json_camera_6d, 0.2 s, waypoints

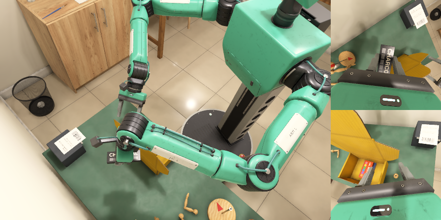R -166 30 994, -25 94 24, -95 -29 14, 74. L -162 160 777, -35 52 78, -9 -84 53, 39. Base. Camera 1034, 7 -53 -84
{"right": {"position": [-0.166, 0.030, 0.994], "rotation": [-0.206, 0.191, -0.960, -0.945, -0.293, 0.145], "gripper": 0.074}, "left": {"position": [-0.162, 0.160, 0.777], "rotation": [-0.932, -0.112, -0.345, -0.093, -0.845, 0.527], "gripper": 0.039}, "base": [0.000, 0.000, 0.000]}

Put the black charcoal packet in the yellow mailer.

{"right": {"position": [-0.181, 0.015, 0.984], "rotation": [-0.098, 0.119, -0.988, -0.973, -0.218, 0.071], "gripper": 0.074}, "left": {"position": [-0.149, 0.114, 0.755], "rotation": [-0.929, -0.102, -0.355, -0.111, -0.840, 0.531], "gripper": 0.037}, "base": [0.000, 0.000, -0.001]}
